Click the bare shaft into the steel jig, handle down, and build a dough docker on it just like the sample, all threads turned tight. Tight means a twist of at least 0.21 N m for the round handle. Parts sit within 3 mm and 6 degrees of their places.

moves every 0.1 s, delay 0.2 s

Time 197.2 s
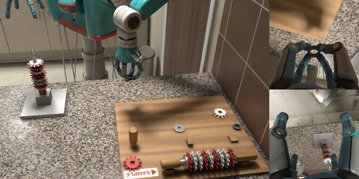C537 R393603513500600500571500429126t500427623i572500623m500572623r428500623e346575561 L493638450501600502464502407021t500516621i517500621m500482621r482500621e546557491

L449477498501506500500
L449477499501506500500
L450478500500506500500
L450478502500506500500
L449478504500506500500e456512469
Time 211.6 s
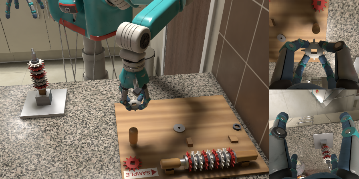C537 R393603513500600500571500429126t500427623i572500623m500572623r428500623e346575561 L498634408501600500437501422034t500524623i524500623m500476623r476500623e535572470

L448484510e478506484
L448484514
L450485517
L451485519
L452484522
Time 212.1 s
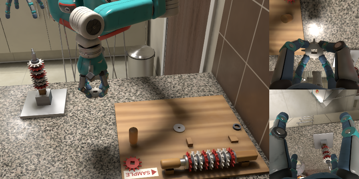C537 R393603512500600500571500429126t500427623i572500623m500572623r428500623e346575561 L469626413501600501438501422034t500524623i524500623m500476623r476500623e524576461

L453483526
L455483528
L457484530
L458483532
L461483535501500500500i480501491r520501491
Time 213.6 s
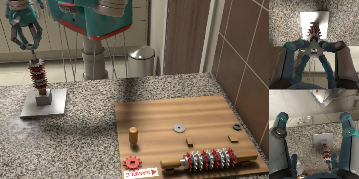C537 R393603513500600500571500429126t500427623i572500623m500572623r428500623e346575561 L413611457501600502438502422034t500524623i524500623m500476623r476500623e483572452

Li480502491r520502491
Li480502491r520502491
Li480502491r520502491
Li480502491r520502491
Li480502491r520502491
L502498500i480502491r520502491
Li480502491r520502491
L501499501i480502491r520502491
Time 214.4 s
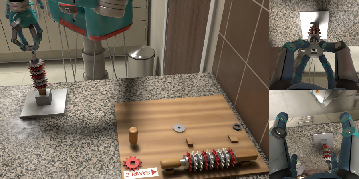C537 R393603513500600500571500429126t500427623i572500623m500572623r428500623e346575561 L413612456501600502438502422034t500524623i524500623m500476623r476500623e483572452

Li480502491r520502491
L500501502i480502491r520502491
L500505504500499500500i480502491r520502491
L500508505i480502491r520502491
L501509503i480502491r520502491
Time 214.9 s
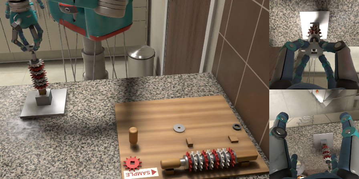C537 R393603512500600500571500429126t500427623i572500623m500572623r428500623e346575561 L414612457501600502438502422034t500524623i524500623m500476623r476500623e484573452

L501507501i480502491r520502491
L501505501i480502491r520502491
L500503501i480502491r520502491
L500502501i480502491r520502491
L501501501i480502491r520502491
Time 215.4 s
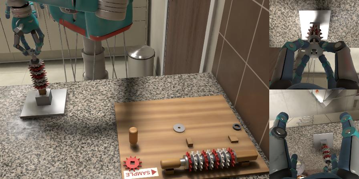C537 R393603512500600500571500429126t500427623i572500623m500572623r428500623e346575561 L414617458501600502438502421034t500524623i524500623m500476623r476500623e484575452

L501500501i480502491r520502491
Li480502491r520502491
Li480502491r520502491
Li480502491r520502491
L501503501i480502491r520502491
L501509501500501500500i480502491r520502491
L501512500t500492497i489501496m500511496r511501496
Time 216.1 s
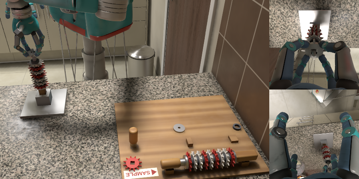C537 R393603512500600500571500429126t500427623i572500623m500572623r428500623e346575561 L414618458501600502438502421034t500524623i524500623m500476623r476500623e484575452

L500511500t500499500i499500500m500501500r501500500
L500506501501500500500t500502500i501500500m500499500r499500500
L501502501t500503500i503500500m500497500r497500500
L501499501500500500500t500504500i503500500m500497500r496500500
Lt500506500i506500500m500494500r494500500
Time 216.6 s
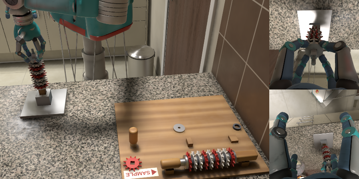C537 R393603513500600500571500429126t500427623i572500623m500572623r428500623e346575561 L413623457502600502438503422037t500525624i525500624m500475624r475500623e484578451

Lt500506500i506500500
Lt500503500i504500500
Lr499500500
L501495501
L501483501
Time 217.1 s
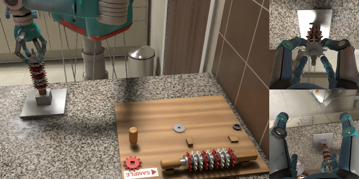C537 R393603512500600500571500429126t500427623i572500623m500572623r428500623e346575561 L414624458502600502438503422050t500532623i532500623m500468624r468500623e484578451

L502469500t500493500i493500500m500507500r506500500
L509459498t500487500i487500500m500514500r513500500
L520462496500499499500t500487500i487500500
L536482492t500487499i487500499m500514499r513500499
L548502489500499498500t500488499i487500499m500513499r513500499
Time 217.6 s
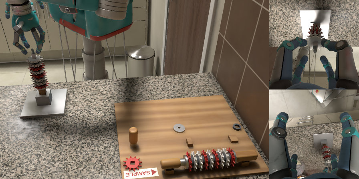C537 R392603513500600500571500429126t500427623i572500623m500572623r428500623e346575561 L416610457502600502438503422034t500523624i525500624m500476624r475500624e487571453

L554511487t500496499i494500498m500507498r506500498
L553513488500499498500i499500500m500502500r501500500
L552513490500499498500t500499500i499500500m500502499r501500500
L553514491500499498500t500494498i491500497m500509496r508500497
L553514491500499498500t500501500i499500500m500501500r500500501
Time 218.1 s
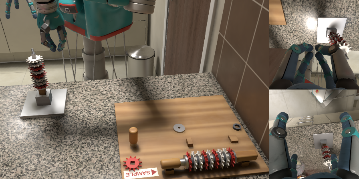C537 R393603512500600500571500429126t500427623i572500623m500572623r428500623e346575561 L440612451504600502439504421012t500513623i513500622m500488623r487500622e508571456

L553514490500499498500t500501500i499500500m500501500r501500500
L552514490500499498500t500496498i494500497m500506497r506500497
L552514490500499498500t500497501i499500501m500500501r502500501
L552515489500499498500t500498499i496500498m500504498r505500498
L552515488500499498500t500502502i502500502m500497502r498500502
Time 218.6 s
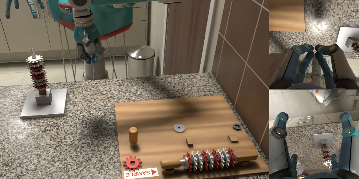C537 R393603513500600500571500429126t500427623i572500623m500572623r428500623e346575561 L468620446507600502441506419006t500511622i510500622m500492622r490500622e532568469

L552514487500499498500t500499500i497500499m500502499r503500499
L552514487500499498500t500501501i501500501m500498501r499500501e515492522
L552514487500499498500t500497499i496500498m500504498r504500498
L552513486500499498500t500500501i501500501m500499501r499500501
L552513486500499498500
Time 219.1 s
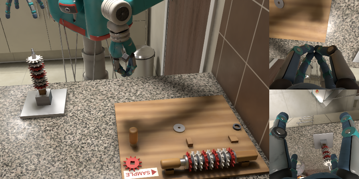C537 R393603513500600500571500429126t500427623i572500623m500572623r428500623e346575561 L497629439511599503443509418005t500509623i509500623m500492622r491500623e544561484

L551513486500499498500r499500501
L552513487500499498500
L553512487500499498500
L552511488500499498500
L552512488500499498500e501506497
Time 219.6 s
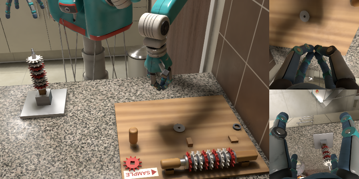C537 R393603513500600500571500429126t500427623i572500623m500572623r428500623e346575561 L525637431514599504445511417006t500510624i510500623m500491623r490500624e547559490

L552512489
L553511490500499498500
L554510492
L553510493
L553511495500499498500
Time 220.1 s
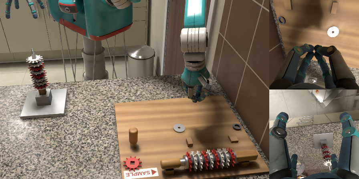C537 R393603513500600500571500429126t500427623i572500623m500572623r428500623e346575561 L554644425516599505447513416006t500510624i510500624m500491623r490500623e546561488

L552512496
L545516496
L536520497500500499500
L522523498
L510522499499500499500
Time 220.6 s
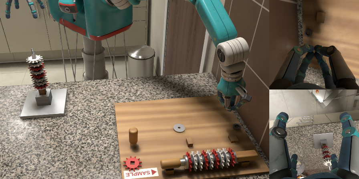C537 R393603513500600500571500429126t500427623i572500623m500572623r428500623e346575561 L582652422518598505449514415006t500510624i510500624m500491623r490500623e542570478

L503513500
hold
hold
hold
hold
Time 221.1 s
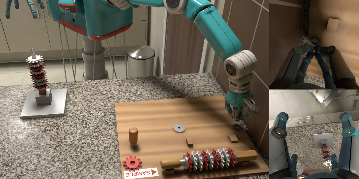C537 R393603513500600500571500429126t500427623i572500623m500572623r428500623e346575561 L588660421519598504449514415006t500510624i510500624m500491623r490500623e539578472

hold
hold
L499499501
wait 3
L503508501
L504518502
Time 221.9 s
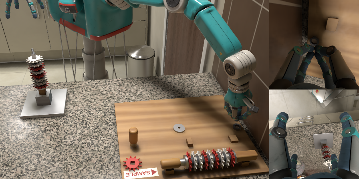C537 R393603513500600500571500429126t500427623i572500623m500572623r428500623e346575561 L587660421519598504449514415006t500510624i510500624m500491623r490500623e539578472

L504519502
L504515501
L502511502
L500508502
L495504502
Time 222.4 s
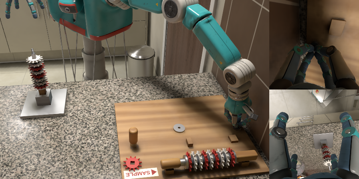C537 R393603513500600500571500429126t500427623i572500623m500572623r428500623e346575561 L589669421519598504449514415006t500510624i510500624m500491623r490500623e538584470

L489503504501500500500t500501500
L486503504
L486501504
L490495503500500501500t500503501
L497488502500500502500t500506501i504500500m500496500r495500500
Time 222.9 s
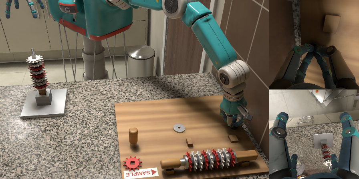C537 R393603513500600500571500429126t500427623i572500623m500572623r428500623e346575561 L585670422520598504449514415004t500508622i510500624m500490623r492500623e538581471

L501486502499500506500t500513500i512500500m500488500r487500500
L502488501498500511500t500513500i514500500m500486500r486500500
L503491501497499512500
L502495501497499511500
L501496501498500507500r497500500
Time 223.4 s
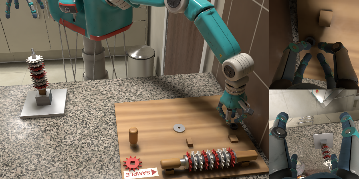C537 R393603513500600500571500429126t500427623i572500623m500572623r428500623e346575561 L584665423506600502448505415030t500523623i521500623m500479623r479500623e540579473

hold
hold
hold
L504496499500503500500
L507493498500507500500
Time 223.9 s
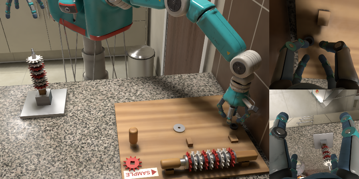C537 R393603513500600500571500429126t500427623i572500623m500572623r428500623e346575561 L583664423500600500448500415034t500524623i524500624m500476623r476500623e541580473

L508498498500509500500
L508504498500508500500
L505504499500505500500
hold
L501498501
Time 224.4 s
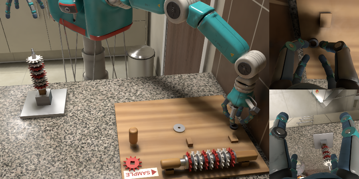C537 R393603513500600500571500429126t500427623i572500623m500572623r428500623e346575561 L587664422500600500438500422034t500524623i524500624m500476623r476500623e540585472

L501498501500500500500
hold
hold
L500506500
L501513500
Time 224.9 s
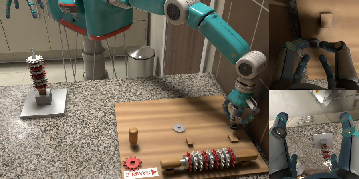C537 R393603513500600500571500429126t500427623i572500623m500572623r428500623e346575561 L587664422500600500437500422034t500524623i524500624m500476623r476500623e540586472

L501515501
L501512501
L500509501
L500507500
L500505500
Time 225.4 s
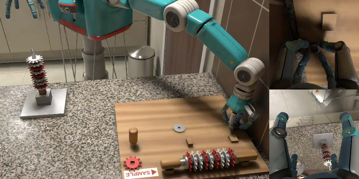C537 R393603513500600500571500429126t500427623i572500623m500572623r428500623e346575561 L587670422500600500437500422034t500524623i524500624m500476623r476500623e540591471

hold
L500502501501500501500t500501500
Lt500496500i496500500m500504500r504500500
Lt500493500i495500500m500505500r510500500
L500501501t500492500m500505500r510500500
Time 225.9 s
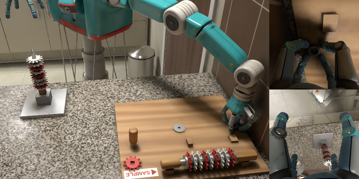C537 R393603513500600500571500429126t500427623i572500623m500572623r428500623e346575561 L587671422500600500437500422034t500524623i523500623m500476623r476500623e540594471

Lt500495500i495500500m500505500r505500500
Lt500499500i495500500m500503500r501500500
Lt500495498i492500497m500508497r508500497
Lt500490495i486500493m500515492r516500492
L499502501t500486492i480500489m500520489r522500488
Li481500490
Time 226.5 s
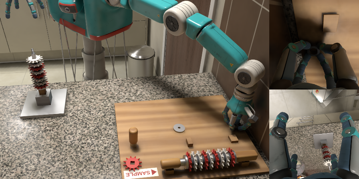C537 R393603513500600500571500429126t500427623i572500623m500572623r428500623e346575561 L588671422500600500437500422023t500518624i519500624m500481624r482500624e540595471

Lr520500489
Lr519500489
Lt500488494
hold
hold
L500488501500500500500
